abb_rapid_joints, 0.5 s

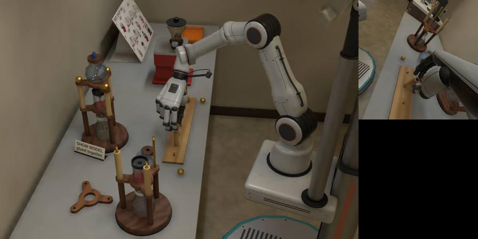R joints 20 25 103 15 82 -149, 551 -44 128, 0 0 -100, 6 100 0, 34, tips 21 39 176, 34 94 178, 9 94 178, -14 57 94, -30 56 85. Torso joints 471. Base. Camera -57 1322 1244, 32 -74 -59, -92 -39 -1
MoveAbsJ [19.6,24.6,102.6,14.7,82.3,-148.9], vmax, fine, tool0;
g_MoveTo 33.6;
Set_thumb [20.8,39.1,176.3];
Set_index [34.2,93.6,178.1];
Set_middle [9.4,94.4,178.0];
Set_ring [-13.8,57.0,93.5];
Set_little [-30.1,55.6,84.6];
Set_torso [471.0];
Set_base [0.0,0.0,0.0];

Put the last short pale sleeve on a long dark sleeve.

MoveAbsJ [19.5,25.0,103.1,15.3,81.3,-149.3], vmax, fine, tool0;
g_MoveTo 28.0;
Set_thumb [20.8,42.1,176.3];
Set_index [33.2,89.6,178.1];
Set_middle [9.4,90.4,178.0];
Set_ring [-13.8,57.0,93.7];
Set_little [-29.8,55.7,84.7];
Set_base [-0.1,0.2,0.0];
